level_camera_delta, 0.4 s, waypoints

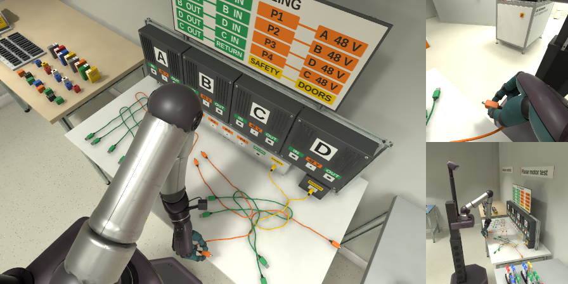R -6 861 158, 55 82 -16, -27 0 -96, 2, tips 16 34 125, 17 58 126, 7 45 62, -10 43 56, -22 42 51. Base. Camera 1760, 2 83 56, 100 -3 0

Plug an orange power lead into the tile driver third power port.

R498499502500500499498t503526489i504475488m500499501r500499500l500500500
